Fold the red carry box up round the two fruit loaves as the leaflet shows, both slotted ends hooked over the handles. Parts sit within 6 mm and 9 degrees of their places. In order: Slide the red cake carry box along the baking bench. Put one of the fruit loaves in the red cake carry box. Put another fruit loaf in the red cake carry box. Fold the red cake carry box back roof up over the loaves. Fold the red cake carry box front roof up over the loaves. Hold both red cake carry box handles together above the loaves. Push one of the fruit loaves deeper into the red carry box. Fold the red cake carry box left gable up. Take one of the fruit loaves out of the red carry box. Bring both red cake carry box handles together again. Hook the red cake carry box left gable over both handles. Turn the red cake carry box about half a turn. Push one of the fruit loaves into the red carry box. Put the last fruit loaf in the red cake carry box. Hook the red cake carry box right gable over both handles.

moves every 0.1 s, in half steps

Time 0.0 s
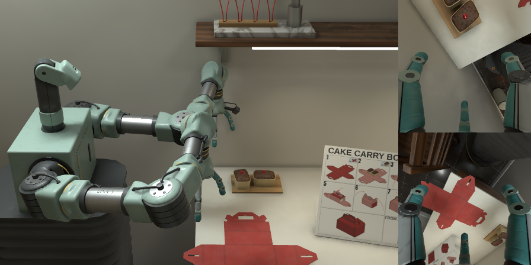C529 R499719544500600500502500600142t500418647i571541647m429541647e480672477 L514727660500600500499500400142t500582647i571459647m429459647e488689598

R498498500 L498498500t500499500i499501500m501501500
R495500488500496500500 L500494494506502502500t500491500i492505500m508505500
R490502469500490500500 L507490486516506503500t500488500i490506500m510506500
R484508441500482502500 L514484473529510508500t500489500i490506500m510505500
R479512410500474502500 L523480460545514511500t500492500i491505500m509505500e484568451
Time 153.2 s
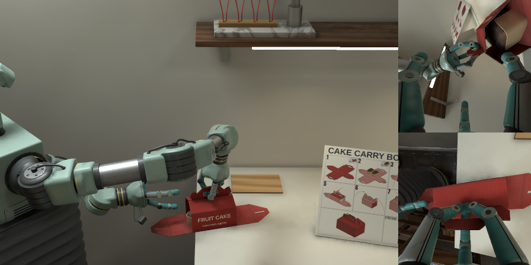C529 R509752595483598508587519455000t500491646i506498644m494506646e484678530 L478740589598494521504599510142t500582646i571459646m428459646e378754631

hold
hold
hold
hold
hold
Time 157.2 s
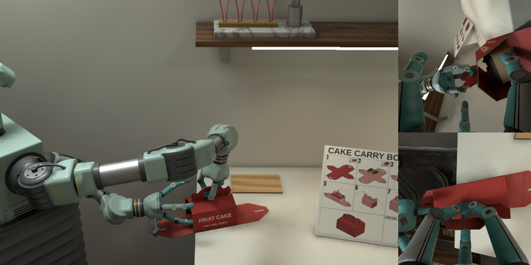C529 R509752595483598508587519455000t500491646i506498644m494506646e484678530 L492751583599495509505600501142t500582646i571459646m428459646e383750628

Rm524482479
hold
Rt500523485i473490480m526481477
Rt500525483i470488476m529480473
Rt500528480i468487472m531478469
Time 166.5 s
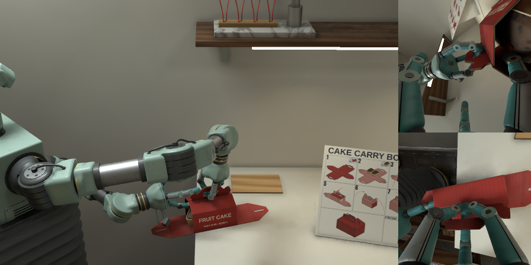C529 R509752595483598508587519455000t500491646i506498644m495506646e484678530 L492741592594486531510599512142t500584645i571459646m428459646e385751622

R498500500500498500500t500527481i469488473m530479470 L441496489494512504500
R500504500500494500500t500528480i468487472m531479469 L443494490494520504500t500501500
R500508502500490500500t500529479i467487470m532478467 L445492490494524504500t500497501
R500512502500490500500 L454494493494524504500
R502512500500490500500 L462494493496520502500t500497501
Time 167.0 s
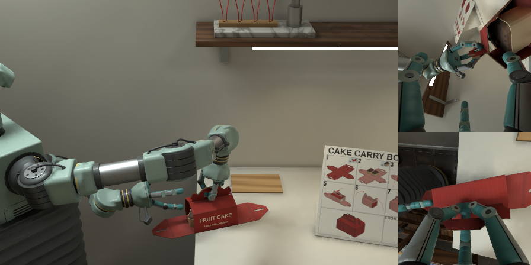C529 R509753595482598507589519458000t500491646i506498644m495506646e484679531 L481741589598490519509599506142t500583646i571459646m428459646e378753631

R502510500500490500500 L476494496498514502500
Rm532478468
R500504498
hold
L498498500
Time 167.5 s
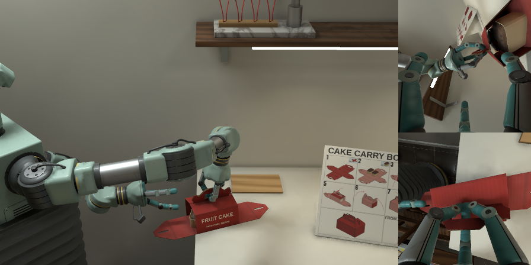C529 R510754595482598506591519462000t500491646i506497644m495505646e484680532 L478740588599491513508600505142t500582646i571459646m428459646e376753635

hold
hold
hold
hold
L500498500
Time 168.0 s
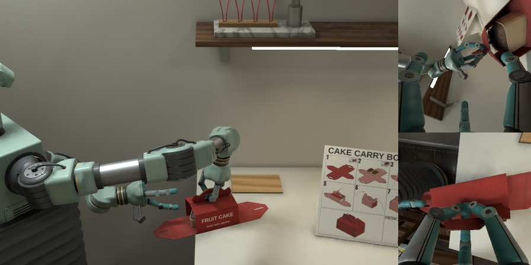C529 R510754595482598506591519462000t500491646i506497644m495505646e484680532 L478740589599491513508600505142t500582646i571459646m428459646e376753635

hold
hold
hold
hold
R496502500500498500500t500524484i472488478m527482476
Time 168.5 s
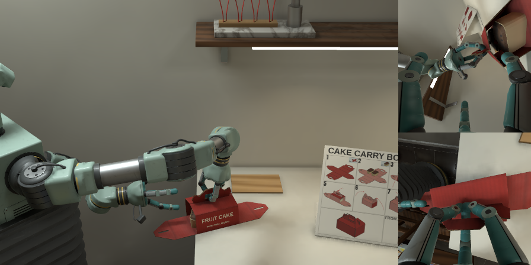C529 R510754595482598506591519462000t500491646i506497644m495505646e484680532 L478740589599491513508600505142t500582646i571459646m428459646e376753635

R496502500500496500500t500510495i488495493m511492493
R498504500500494500500t500499500i501500500m499500500
R498504500500494500500t500498500i501501500m498501500
R496504498500494500500t500498500i502502500m498502500
R496504498500494500500t500498499i503503500m497503500
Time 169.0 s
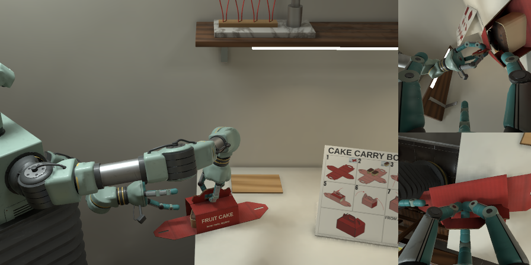C529 R510754595482598506592519465004t500487647i509497644m493506645e484680533 L478740589599491513508600505142t500582646i571459646m428459646e377753635

Rt500491499i511510501m488507501
R498504498498496500500t500490499i515513502m484508501
Ri516515503m483508502
Rt500497500i513514503m485506502
Ri509513502
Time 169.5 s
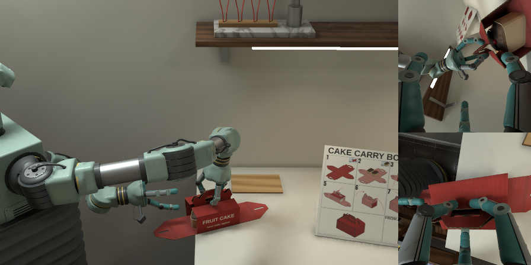C529 R510755595482598505593519467032t500477646i523508645m479514646e484680534 L478740589599491513508600505142t500582646i571459646m428459646e376753635

Ri506511502
Ri503510502m496500501
Ri500507502m498498501
Rt500502500i503506501m497500500
Rt500505500i498499501m503498500
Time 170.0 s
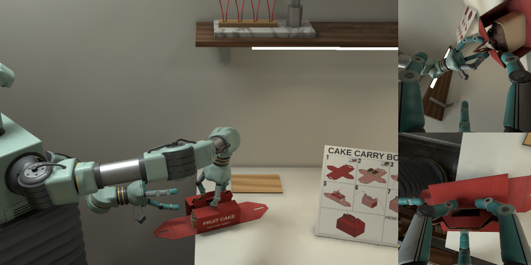C529 R510755595482598505593519468040t500477647i526516646m474515646e484680534 L478740589599491513508600505142t500582646i571459646m428459646e376753635

Ri497497500m504498500
Rt500505500
Rt500505500i495497500m504499500
Rt500505500m504499500
Rt500505500i495498500m504499500
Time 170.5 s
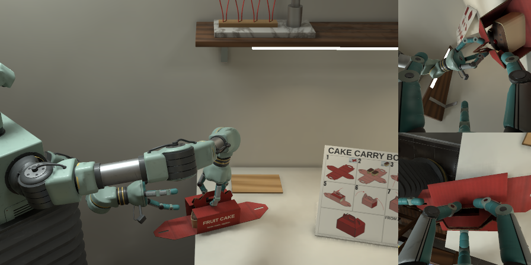C529 R510755595482598505593519467029t500485647i524513647m477512646e484680534 L478740589599491513508600505142t500582646i571459646m428459646e376753635

Rt500505500i494498500m504499500
Rt500501500i494498499m504499500
Rt500499499i494498499m500501500
Ri494498499
Rt500499500i495498500
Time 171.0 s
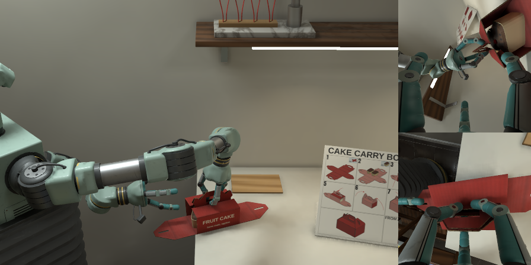C529 R510755595482598505593519467022t500487646i519510647m480511646e484680534 L478740589599491513508600505142t500582646i571459646m428459646e376753635

Ri495498500
Rt500499501i495498500
Rt500499500i494498499
Ri494498500
Ri494498500
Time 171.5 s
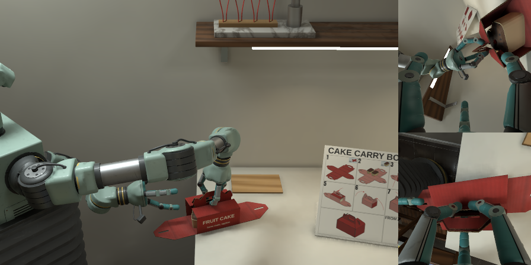C529 R510755595482598505593519467020t500486647i515507647m479511646e484680534 L478740589599491513508600505142t500582646i571459646m428459646e376753635

Ri494498500
Ri493497499
Ri493497499
Ri492497499m499501501
Ri494499499m500501501
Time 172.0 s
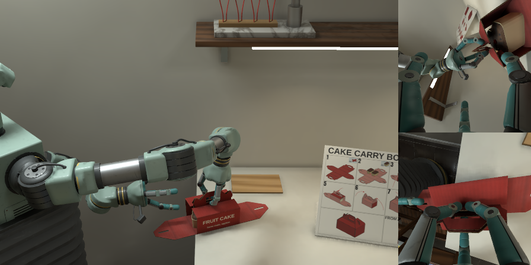C529 R510755595482598505593519467016t500485646i510503648m479511646e484680534 L478740589599491513508600505142t500582646i571459646m428459646e376753635

Rt500509495i486494491m511494495
Rt500520489i474487479m525487486
Rt500527482i467483467m534482475
Rt500520488i475486477m523489485
Rt500513492i481490485m515492492
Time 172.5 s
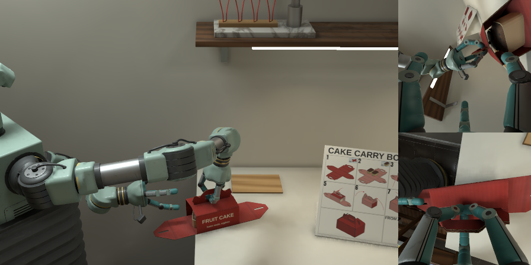C529 R510755595482598505593519467000t500492643i503501644m489506641e484680534 L478740588599491513508600505142t500582646i571459646m428459646e376753635

Rt500506496i488495492m507497498
Rt500500499i496500497m499501501
Rt500496501i501503501m494504503
Rt500496501
hold
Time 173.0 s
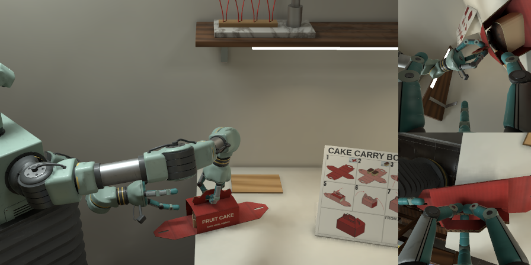C529 R510755595482598505593519468006t500488645i504502644m486508643e484680534 L478740589599491513508600505142t500582646i571459646m428459646e376753635

Rt500507496i490497494m507496497
Rt500519489i478490482m521488487
Rt500525483i471485471m529484478
Rt500518488i476488478m522488484
Rt500511493i483493487m514492491
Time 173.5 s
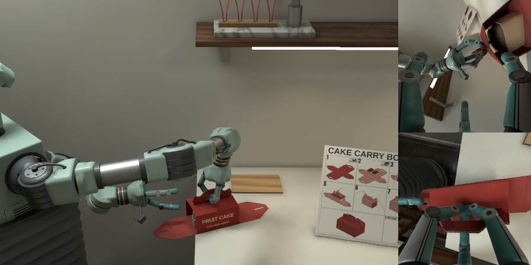C529 R510755595482598505593519467000t500491642i502500642m489506642e484680534 L478740589599491513508600505142t500582646i571459646m428459646e376753635

Rt500505497i490497494m507496497
Rt500498500i497502499m499500501
Rt500495502i502506503m494503503
Rt500495501i502506502
Rt500497501
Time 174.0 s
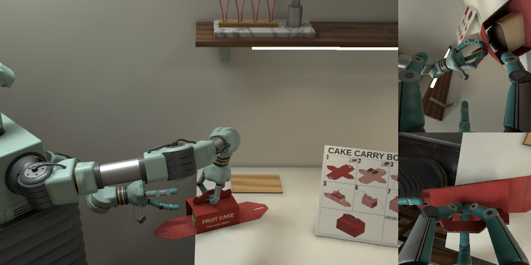C529 R510755595482598505593519467007t500486644i504502644m486508643e484680534 L478740589599491513508600505142t500582646i571459646m428459646e376753635

Rt500508497i491498495m507496497
Rt500520489i479490483m520488487
Rt500526483i471485472m528484478
Rt500518488i477488479m522487484
Rt500511493i483493487m515491491
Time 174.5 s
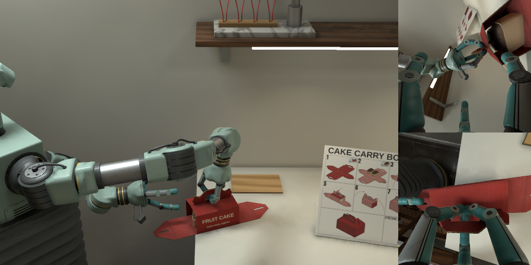C529 R510755595482598505593519468000t500492642i502501642m489507642e484680534 L478740589599491513508600505142t500582646i571459646m428459646e376753635

Rt500504497i490497494m507496496
Rt500498501i498502500m500500501
Rt500494502i503505503m495503503
hold
Rt500499500i499503501m499500501
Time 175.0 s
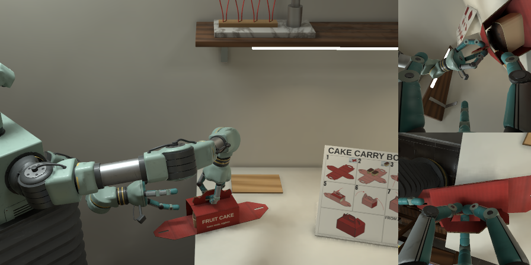C529 R510755595482598505593519467007t500486644i504502643m486509644e484680534 L478740589599491513508600505142t500582646i571459646m428459646e376753635

Rt500513493i485494489m513491492
R496502498t500524485i474487476m525485481
R496502498t500522486i473487475m526485480
R496504498500502500500t500514492i480492484m518489488
R496504496t500507496i487496491m510493494
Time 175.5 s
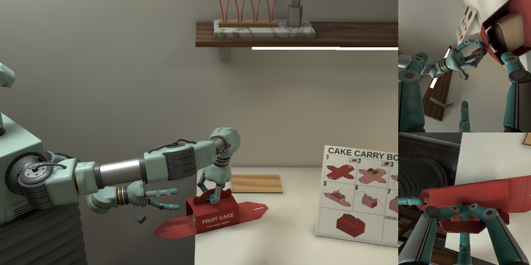C529 R510755595482598505593519467000t500491642i502501642m489507642e484680534 L478740589599491513508600505142t500582646i571459646m428459646e376753635

R496504496t500501499i494501497m503498499
R496504496500502500500t500494502i502505503m495502503
R496504496t500494502i503506503m494503503
R496506496
Rt500507497i492499496m506496497
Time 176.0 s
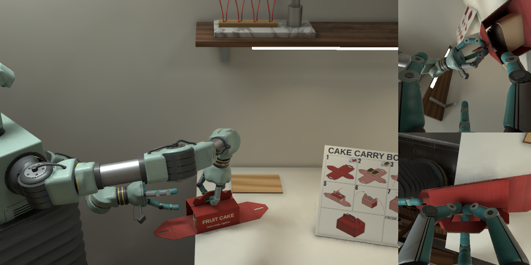C529 R510756595482598505592519466007t500485644i504502643m487509643e485681533 L478740589599491513508600505142t500582646i571459646m428459646e376753635

R496506496500502500500t500519489i479491483m519487487
Rt500526484i471486473m528483479
Rt500518489i477489480m521487485
Rt500511494i483494488m514491492
Rt500504498i490498495m506495497
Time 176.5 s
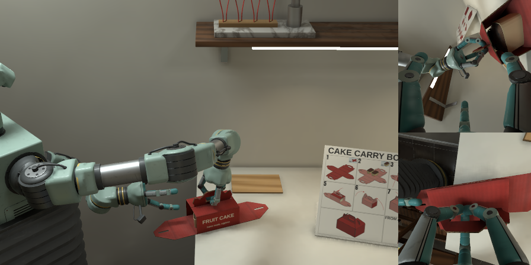C529 R510757594482598506592519466000t500491642i503501642m490507642e485681532 L478740589599491513508600505142t500582646i571459646m428459646e376753635

Rt500498500i497503500m498500501
Rt500494502i503506503m494502503
Rt500495502
hold
Rt500511495i488496493m510493495
